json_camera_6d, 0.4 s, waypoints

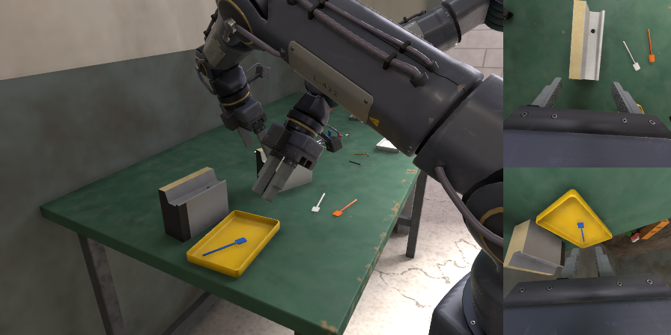R 23 42 652, -51 86 3, 50 33 -80, 26. L 16 -48 822, 37 76 54, 51 32 -80, 84. Camera 405, -5 -92 -40
{"right": {"position": [0.023, 0.042, 0.652], "rotation": [0.698, 0.391, 0.600, 0.505, 0.325, -0.799], "gripper": 0.026}, "left": {"position": [0.016, -0.048, 0.822], "rotation": [0.777, -0.570, 0.266, 0.507, 0.318, -0.801], "gripper": 0.084}}

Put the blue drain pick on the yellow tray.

{"right": {"position": [0.044, 0.024, 0.646], "rotation": [0.704, 0.393, 0.592, 0.499, 0.319, -0.806], "gripper": 0.026}, "left": {"position": [0.008, -0.079, 0.792], "rotation": [0.779, -0.567, 0.267, 0.507, 0.320, -0.800], "gripper": 0.084}}
